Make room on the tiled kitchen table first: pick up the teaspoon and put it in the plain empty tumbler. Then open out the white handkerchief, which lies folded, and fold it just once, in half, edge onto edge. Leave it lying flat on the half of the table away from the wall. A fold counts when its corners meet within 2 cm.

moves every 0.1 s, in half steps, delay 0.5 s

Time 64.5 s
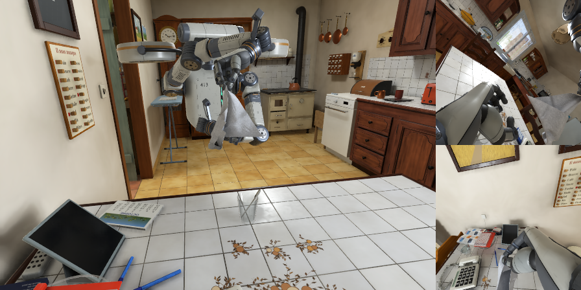C518 R507515412494571430400500509000t514541625i516553626m506545563r490543556l478542551e479491476 L513557440503503400400500497016t517475606i517431608m507457574r490460566l478461560e545578504

R490500502514478514500 L534500510504516498500e546516544
R490500502518474516500 L540500510504518498500e554512548
R490500502518472518500 L544502512502520498500e564504554
R490500502518472520500 L546502512504522498500e570496556
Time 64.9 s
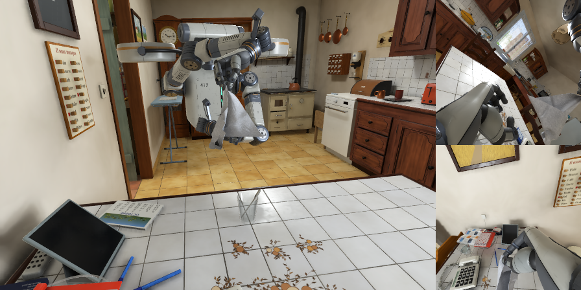C518 R507515412494572431400499507000t514541625i516553626m506545563r490543556l478542551e478491476 L514557440502503400400500498016t517475606i517431608m507457574r490460566l478461560e546579506

R490498502518472518500 L542500508504522498500e574484546
R490500500518472518500e468498488 L536498504504522498500
R488500500518472518500e468502488 L532498500504522498500
R488502500516472518500 L528498498504522496500
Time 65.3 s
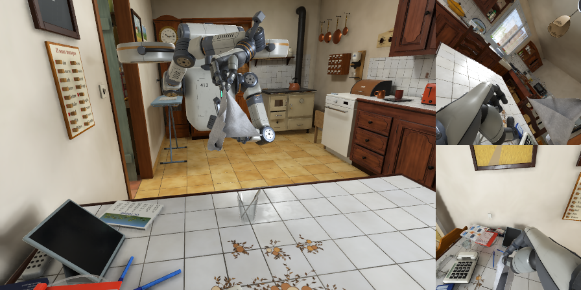C518 R505515413498579439402487487000t514541624i516552626m506545563r490543556l478542551e471488474 L521557442489506401401501511016t517475606i517431608m507457574r490460566l478461560e558581516

R490498502516472518500 L522498494504524496500
R492498502518472520500 L518498492504524498500
R490500502518472520500e480476510 L514496488504522498500
R490502500518472518500e480472514 L508496484504522498500e538462512
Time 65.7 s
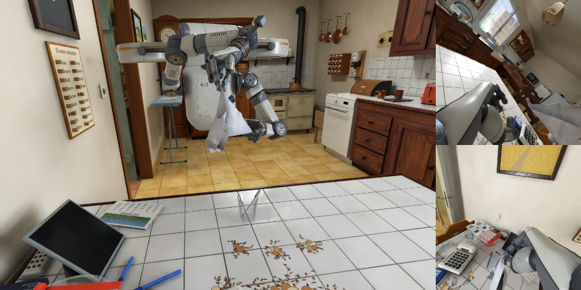C518 R503516414498586450409477464000t514541624i516552626m506545563r490543556l478542551e464486472 L529556443472509404404502529016t517475606i517431608m507457574r490460566l478461560e574576524

R490500502518472518500 L504496480504522498500e528472514
R492502502518472518500 L502498478504522498500e522476514
R492500500518472518500 L502496478504524498500e518478512
R492500502518472518500 L500496478504524498500e516480508
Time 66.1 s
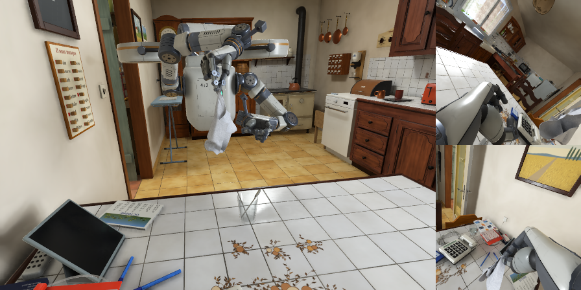C518 R501516414495592461423471443000t514542624i516552626m506545563r490543556l478542551e459483473 L532556442456512411411504545016t517475606i517431608m507457574r490460566l478461560e587566528

R490500502516472518500 L500496478504522496500e514480502
R490502500516472518500 L500494476504522496500e516474496
R492502502518472518500 L498496476504524498500
R494502502518472518500 L498496476504522498500
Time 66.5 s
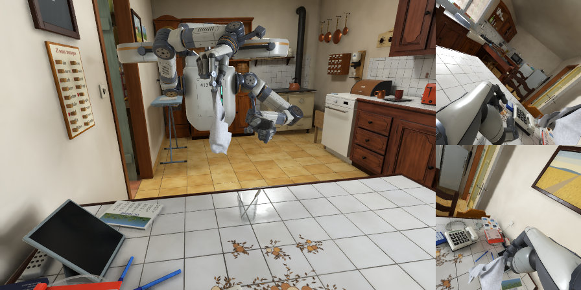C518 R499516415490595472442471424000t513542624i516552626m506545563r490543556l478542551e455480474 L532555438441515421420503560016t517475606i517431608m507457574r490460566l478461560e592560531

R492502502518472518500 L500496478504522498500
R490502502518472518500 L500496478504522498500
R492502502518472518500 L500496476504524496500
R492502502518472518500 L498494476504522496500
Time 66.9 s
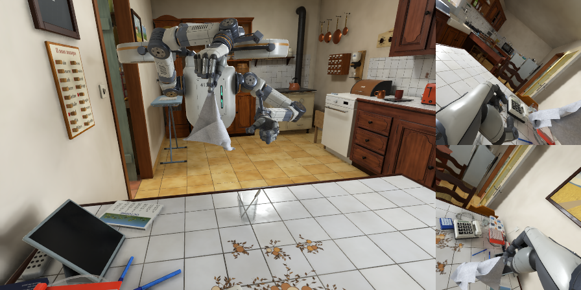C518 R496516416481597482463476410000t512542624i517552626m506545563r490543556l478542551e451480474 L531554433428519433432503574016t517475606i517431608m507457574r490460566l478461560e596555530

R492502502518472518500 L500494478504520498500
R492502502516472518500 L498496482504520498500
R494502502514476516500 L498498484504516498500
R494500502510482512500 L500498486502512498500
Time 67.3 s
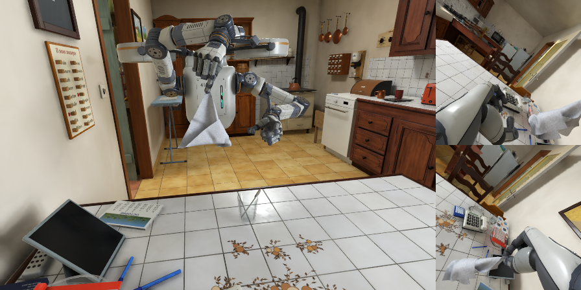C518 R494517417471595490486485402000t512543624i517552625m506545563r490543556l478542551e448480474 L530553428418522447446502584016t517475606i517431608m507457574r490460566l478461560e599548526

R496500500506490506500 L502498490502508498500
R500500500
L500500500500500500500
hold
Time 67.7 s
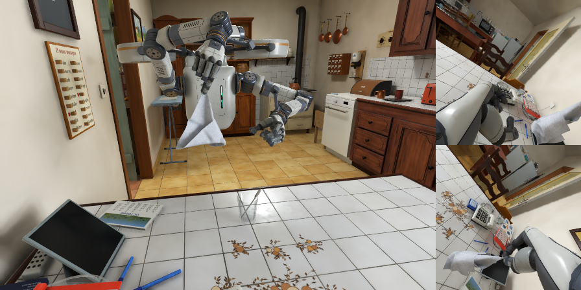C518 R492517417461592494508497400000t511543624i517552625m506545563r490543556l478542551e447480473 L529552425412525460459501591016t517475606i517431608m507457574r490460566l478461560e600540521

hold
hold
hold
hold
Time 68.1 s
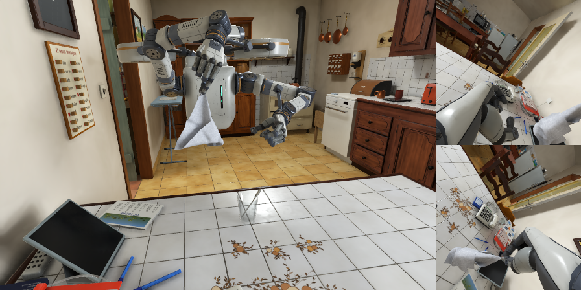C518 R492517417458591495512500401000t511543623i517552625m506545563r490543556l478542551e447481473 L529552424410526464462500593016t517475606i517431608m507457574r490460566l478461560e601537519

hold
hold
hold
hold
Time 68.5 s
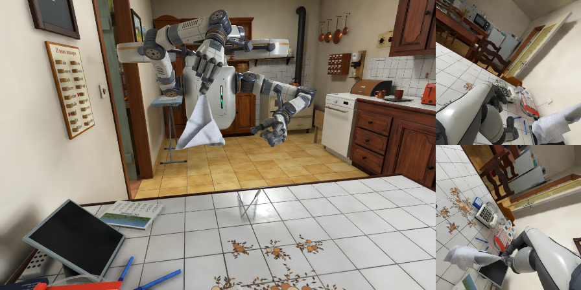C518 R492517417459591495512500401000t511543623i517552625m506545563r490543556l478542551e447481473 L529552424410526464462500593016t517475606i517431608m507457574r490460566l478461560e601538519

hold
hold
R500500500500500502500
hold
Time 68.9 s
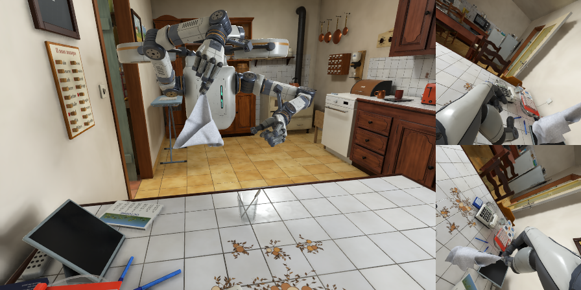C518 R492517417459591495512500401000t511543623i517552625m506545563r490543556l478542551e447481473 L529552424411526464462500593016t517475606i517431608m507457574r490460566l478461560e601538519

hold
hold
hold
hold
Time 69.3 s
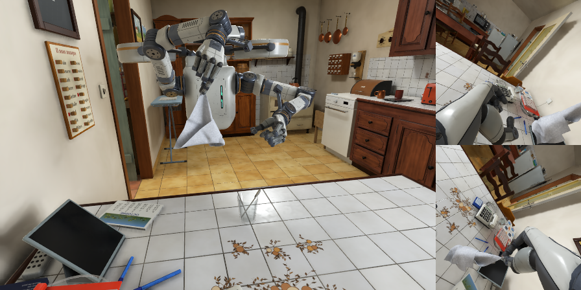C518 R492517417458591495512500401000t511543623i517552625m506545563r490544556l478542551e447481473 L529552424411526464462500593016t517475606i517431608m507457574r490460566l478461560e601538519

hold
hold
hold
hold
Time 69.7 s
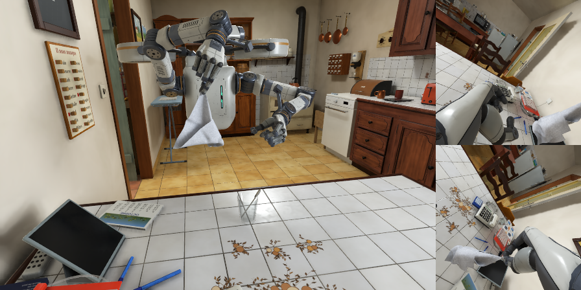C518 R492517417458591495512500401000t511543623i517552625m506545563r490543556l478542551e447481473 L529552424411526464462500593016t517475606i517431608m507457574r490460566l478461560e601538519

hold
hold
hold
hold
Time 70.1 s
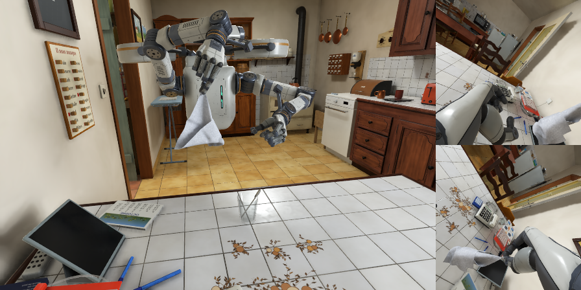C518 R492517417458590495512500401000t511543623i517552625m506545563r490543556l478542551e447481473 L529552424411526464462500593016t517475606i517431608m507457574r490460566l478461560e601538519

R500500500498508494500 L494498502502494500500t500497500i500503500
R502500498496516490500 L490494506502488498500t500497499i500503499r500500499l501500499
R502500496494522486500 L486490508502484498500t500496500i500504500r500500499l501500500
R502500494492528484500 L486488506502482498500t500499500i500501500l500500499
R502498494492530482500 L484488506502478498500t500498500i500502500r500500501l500501500
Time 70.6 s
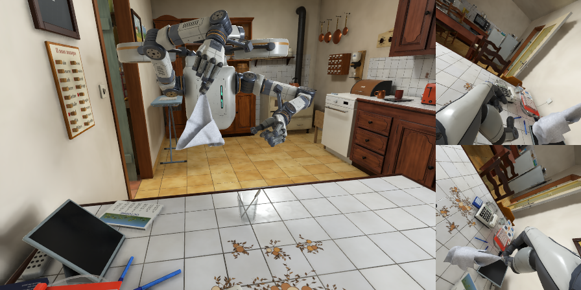C518 R492517417458590495512500401000t511543623i517552625m506545563r490543556l478542551e447481473 L529552424411526464462500593016t517475606i517431608m507457574r490460566l478461560e601538519

R504498494492530482500 L482486508502478498500t500500499r500501500
R502500494492530482500 L482486508502476498500t500499500i500501500r500500501
R502500496492530484500 L482486508502476498500i500502500r500500499
R504500496492530482500 L482486508502476498500t500501500i500500501r500499500
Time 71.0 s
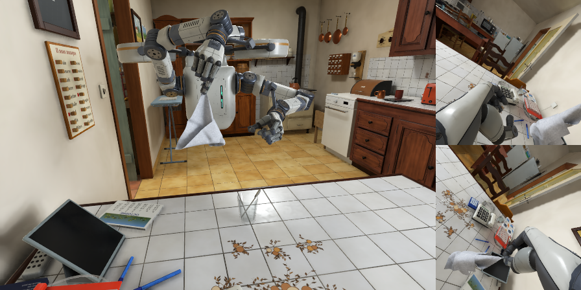C518 R493517417466594497496495400000t511543624i517552625m506545563r490543556l478542551e448481473 L527550425416528454452499588011t517472606i517434608m507457574r490460566l479461559e599542520

R504500496492530482500 L482488508502478496500t501500500
R502500496494528482500 L482488508502478496500e468518458
R502500496494528482500 L482486508502476498500e462516452
R504502496492530482500 L482486506502476498500i500500499
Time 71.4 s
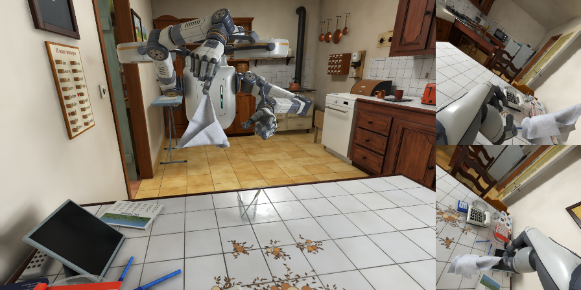C518 R494517415478598497473491404000t512543624i517552625m506545563r490543556l478542551e450481473 L524547426425530440437499578009t517471606i518436607m507457574r490460566l479461560e595548515

R504500496492530482500 L482488506504476496500
R502500496492530482500 L482488508504476496500
R502500496492530482500 L480488508502476498500
R504500496492528484500 L482488506502478498500
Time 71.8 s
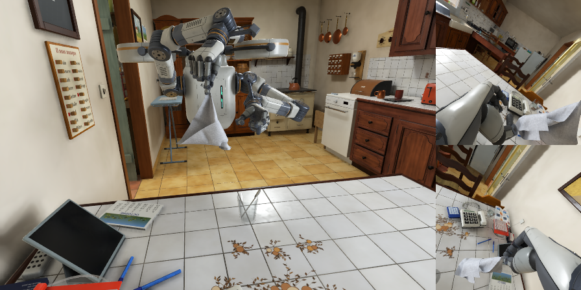C518 R495517415491600496451492413000t512543624i517552625m506545563r490543556l478542551e452482472 L520545427437532429425499566009t518471606i518435608m507457574r490459566l479461560e588553506

R504500496492528484500 L484488506502480498500
R502500498494526486500 L488490504502484498500
R502500498496520488500 L490492504502486498500
hold
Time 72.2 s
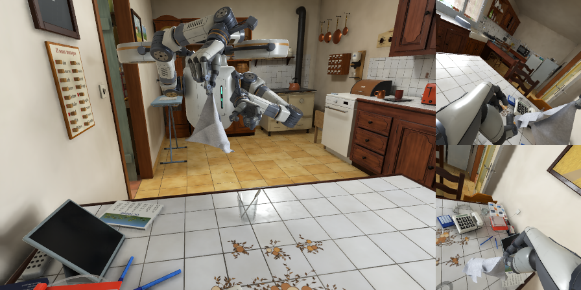C518 R496517413503599490431495427000t512543624i517552625m506545563r490543556l478542551e454483472 L517542429452535420414499551009t518470606i518435607m507457574r490459566l479461560e576556496

R500502500500502498500
L500502500
R500500500
hold
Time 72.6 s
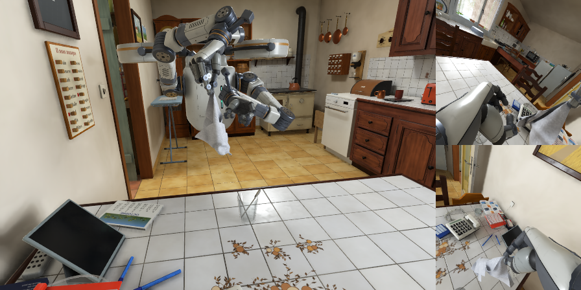C518 R497517412511598484419500442000t512543624i517552625m506545563r490543556l478542551e456484472 L515540430463537415408500540009t518470606i518435607m507457574r490459566l479461560e567556489

hold
hold
hold
hold
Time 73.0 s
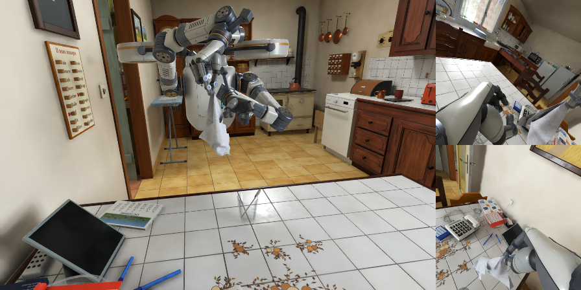C518 R497517412512598484418500443000t512543624i517552625m506545563r490543556l478542551e456484472 L514540430464537415408500539009t518470606i518435607m507457574r490459566l479461560e566556489

hold
hold
hold
hold
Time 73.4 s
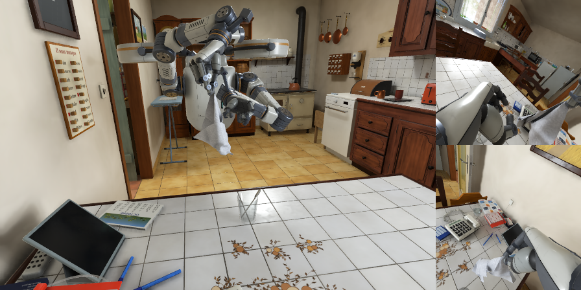C518 R497517412512598484418500442000t512543624i517552625m506545563r490544556l478542551e456484472 L514540430463537415408500539009t518470606i518435607m507457574r490459566l479461560e566556489

hold
hold
hold
hold
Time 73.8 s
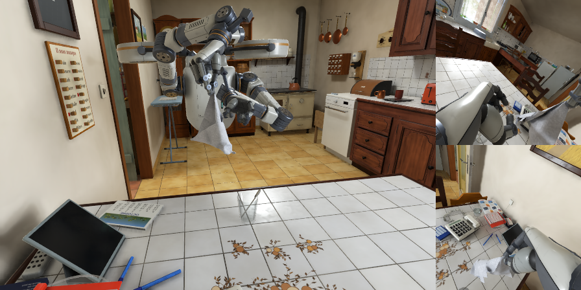C518 R497517412512598484418500442000t512543624i517552625m506545563r490543556l478542551e456484472 L514540430463537415408500539009t518470606i518435607m507457574r490459566l479461560e566556489

hold
hold
hold
hold
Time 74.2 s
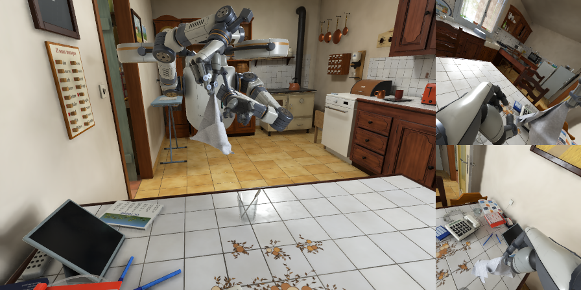C518 R497517412512598484418500442000t512543624i517552625m506545563r490544556l478542551e456484472 L514540430463537415408500539009t518470606i518435607m507457574r490459566l479461560e566556489

hold
hold
hold
hold
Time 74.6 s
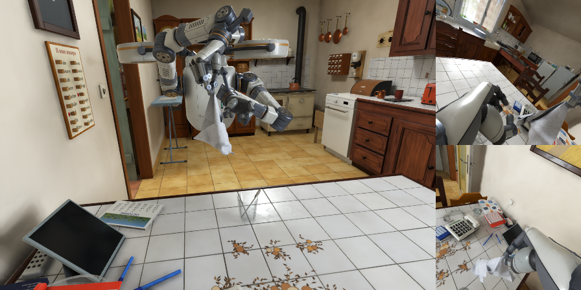C518 R497517412512598484418500442000t512543624i517552625m506545563r490543556l478542551e456484472 L514540430463537415408500539009t518470606i518435607m507457574r490459566l479461560e566556489

hold
hold
hold
L494502492508496496500e486490486
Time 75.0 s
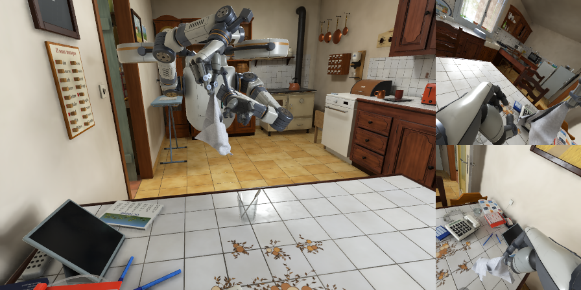C518 R497517412512598484418500442000t512543624i517552625m506545563r490543556l478542551e456484472 L514540430463537415408500539009t518470606i518435607m507457574r490459566l479461560e566556489

L486504480514492492500e460494478
L478504472518490488500e406548497
L482512470524488488500e376570513
L486518468528484486500e378544513
L482516466528484486500e390510503
L480518464526488486500e420490494
L482522464520490488500e454478486
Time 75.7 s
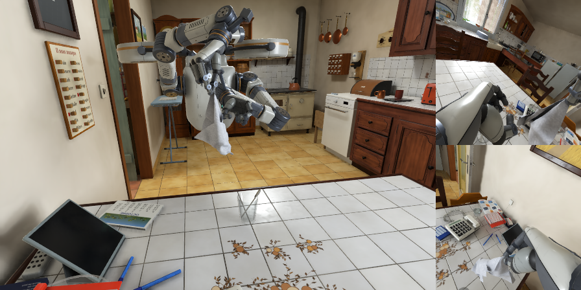C518 R497517412512598484418500442000t512543624i517552625m506545563r490543556l478542551e456484472 L512541426469546417406501535009t518470606i518435607m507457574r490459566l479461560e556559486

L488522468512492492500e484478484
L494522474e506486488
L498518480e514492492
L498514486e514494494
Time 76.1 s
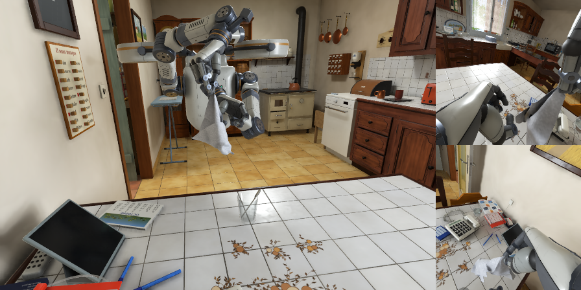C518 R497517412512598484418500442000t512543624i517552625m506545563r490544556l478542551e456483472 L508546419483566427403504526009t518470606i518435607m507457574r490459566l479461560e533563487

L498510492
hold
hold
hold
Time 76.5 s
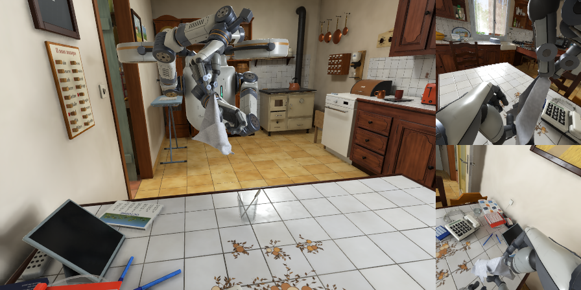C518 R497517412512598484418500442000t512543624i517552625m506545563r490544556l478542551e456484472 L507551413488570430403506522009t518470606i518435607m507457574r490459566l479461560e532560484

hold
hold
hold
hold
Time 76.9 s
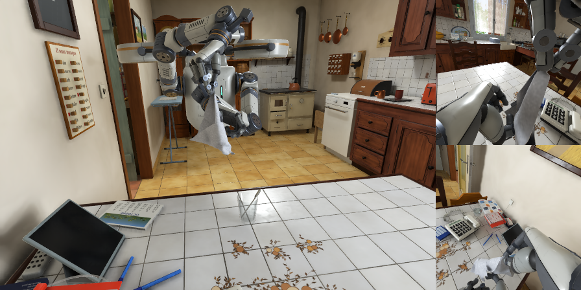C518 R497517412512598484418500442000t512543624i517552625m506545563r490543556l478542551e456484472 L507552412488570430403506523009t518470606i518435607m507457574r490459566l479461560e533559484

L500500504t499496500i500504500
L500502508t499495500e510498498
Lt500496500i501505500e510496496
R502500500 L504500500500502500500i500505500
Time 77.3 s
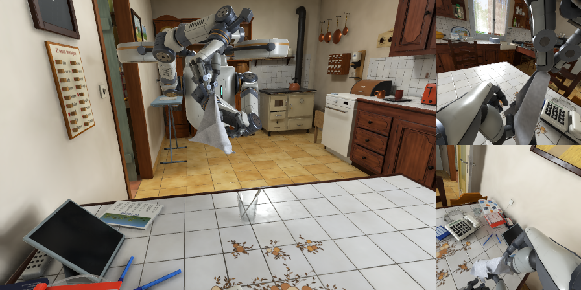C518 R497517412512598484418500442000t512543624i517552625m506545563r490544556l478542551e456484472 L507552412488570430403506523009t518470606i518435607m507457574r490459566l479461560e533560484

R514498500498494500500 L524498502502508498500t500499500i500505500e532500500
R528498502496486498500 L546496504504514496500t500498500i501505500e558502502
R536498504496482498500 L562494506504518494500t500498500i501505500
R538498504496480498500 L568494506506520492500t500497500i501505500
R542498504494476498500 L576492506506520490500t500497500i500505500
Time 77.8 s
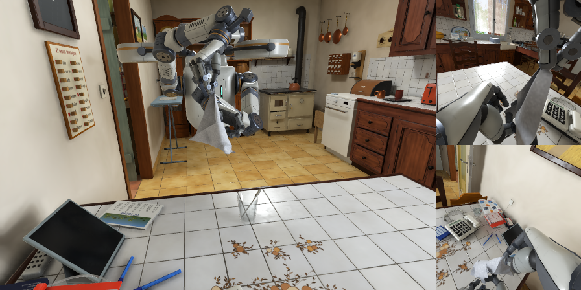C518 R497517412512598484418500442000t512543624i517552625m506545563r490544556l478542551e456484472 L507552413488570430403506523002t517466606i518440608m507457574r490459566l479461560e534559484

R546498504494476498500 L580490506506522490500t500497500i500504499
R548500504494474496500 L584488505506524490500t500496500i501504499
R550502502494474496500 L588488507508526490500t500495500i500501500e586492533
R552502502494472498500 L592486507508526490500t500498500i500499500e588484539
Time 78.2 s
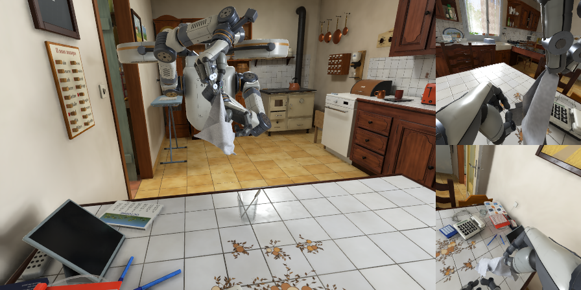C518 R503517413515597483425500434000t511543624i517552625m506545563r490543556l478542551e457483472 L517551414483572433406509534000t518464606i519446608m507457574r490459566l479461560e548561486

R554504504494472498500 L594482505506526490500t500497498i500502498m500500499r500500499l500499499
R556506504494472496500e510516492 L594482505508528490500m500500497r500500497l500499498
R556506504494470496500e512522490 L592482507508528490500l501500497
R556508504494470496500 L594478507506528490500m500500497r500500497l501500497e554478542
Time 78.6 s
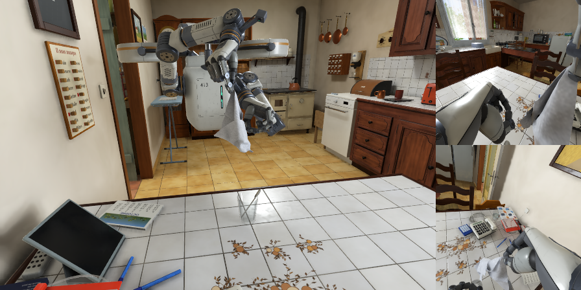C518 R513517414520596482438498421000t511543624i517552625m506545563r490544556l478542551e459484472 L534549416478577440415514550000t517461607i520450608m507457574r490459566l479461560e566561492

R558508504494472496500 L592478507506528490500m500500497r500499497l500499498e544476536
R560510504494472498500 L592478505508528488500e540470530
R558512504494472498500 L588478505508526488500t501498499
R556512504494472496500 L584476505506526490500t501499499i501502499
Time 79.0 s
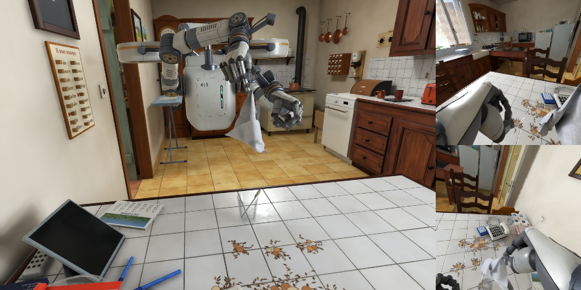C518 R526518414526595483456495410000t511543623i517552625m506545563r490544556l478542551e462487471 L554545418473582449428518567000t517460607i519449608m507457572r490459564l479461558e582556502

R556512504494474496500 L582474505506526490500
R556514504494474496500 L578474506506526490500
R554512504494476498500 L572476506506524490500
R550512504494478498500 L564478504506522490500
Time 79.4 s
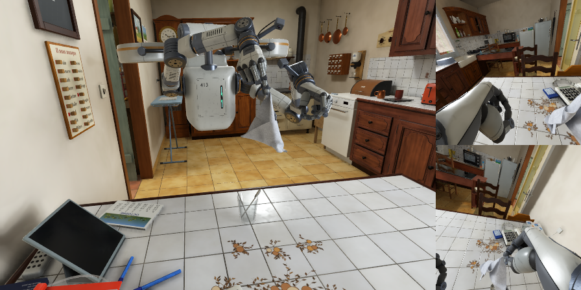C518 R538520415531594485477492403000t511543623i517551625m506545563r490544556l478542551e466490471 L574540420470586460446519582000t517460606i519449608m507457569r490459561l478460555e591549508

R548512504496480498500 L562480504506520490500
R546512502496480498500 L556480504504518492500
R540510502496484498500 L546484504504516492500l500500499
R522506502498490498500 L526490502
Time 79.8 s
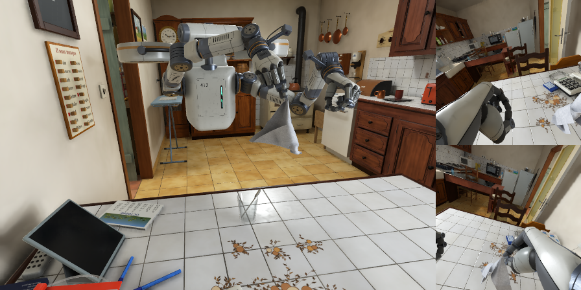C518 R551522416536592488497488401000t510543623i517551625m506545563r490544556l478542551e471494471 L592535421469590470464519592000t518461606i520449608m507457568r490458561l478460555e595541508

hold
Ll501500500
L500500500
hold
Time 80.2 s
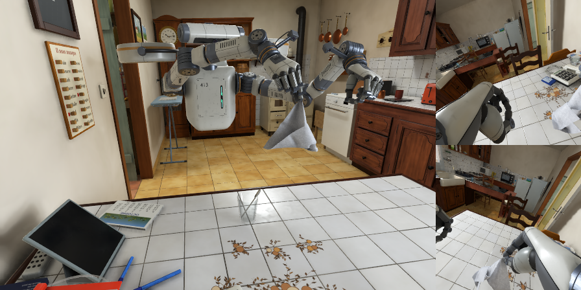C518 R562525417539592490512485402000t510544623i517551625m506545563r490544556l478542551e478498472 L605530422471593477479517596000t518461606i520449608m507457568r490458561l478460555e595531504

R500500500
hold
hold
hold
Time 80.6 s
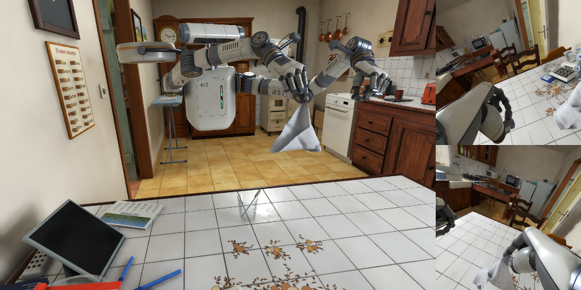C518 R563525418540591491514484402000t510544623i517551625m506545563r490544556l478542551e478498472 L607529422472594479482517597000t518461606i520449608m507457568r490458561l479460555e595530503

hold
hold
hold
hold
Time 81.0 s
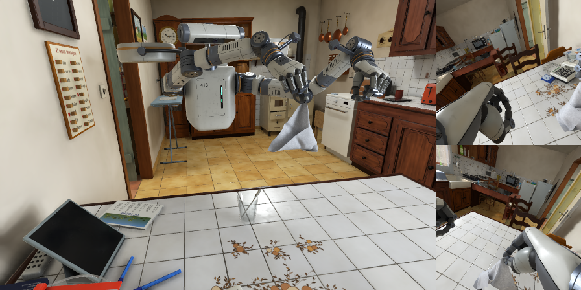C518 R563525418540591491514484402000t510544623i517551625m506545563r490544556l478542551e478498472 L607529423472594479482517597000t518461606i520449608m507457568r490458561l479460555e595530503

hold
hold
hold
hold
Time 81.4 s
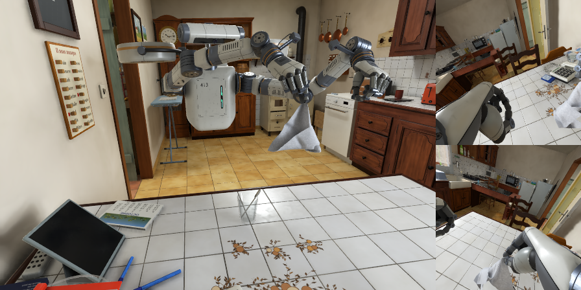C518 R563525418540591491514484402000t510544623i517551625m506545563r490544556l478542551e478498472 L607529423472594479482517597000t518461606i520449608m507457568r490458561l479460555e595530503

hold
hold
hold
hold
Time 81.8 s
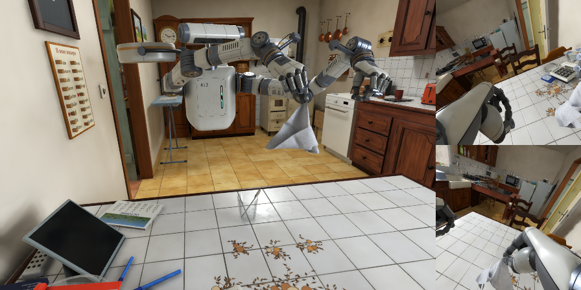C518 R563525418540591491514484402000t510544623i517551625m506545563r490544556l478542551e478498472 L607529423472594479482517597000t518461606i520449608m507457568r490458561l479460555e595530503

hold
hold
hold
hold
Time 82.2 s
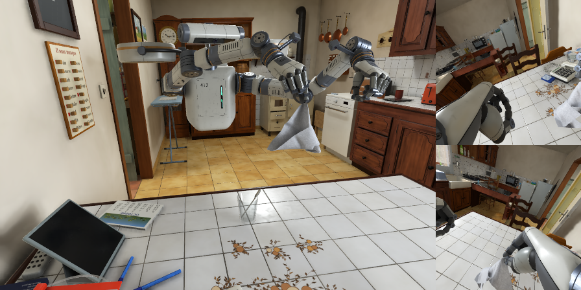C518 R563525418540591491514484402000t510544623i517551625m506545563r490544556l478542551e478498472 L607529423472594479482517597000t518461606i520449608m507457568r490458561l479460555e595530503

hold
hold
hold
hold
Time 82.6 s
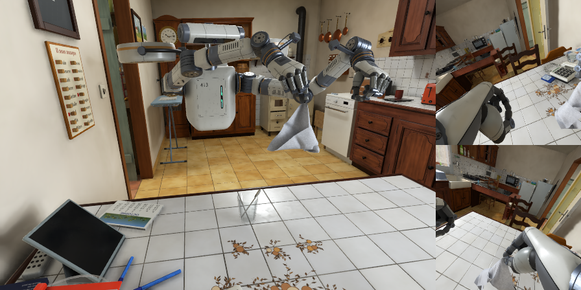C518 R563525418540591491514484402000t510544623i517551625m506545563r490544556l478542551e478498472 L607529423472594479482517597000t518461606i520449608m507457568r490458561l479460555e595530503

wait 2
R486498500502508500500 L482506502498494504500t500499499i500501499
R470494498504518502500 L462510506496484508500t500502499i500496499m500500502r500501502l500500502
R454492496504524502500 L442514510494476510500t500507501i499489500m500500505r500500502
R448492498506528502500 L430516510490472512500t500509501i499488501m499500505r500499503
R442492498508532504500 L422518510490470514500t500507500i498491500r500500502l500500502
R442492498508532504500 L424516512492470516500t500503500i498497500r500500502
R442490496506532504500 L422516512492470516500m500500501
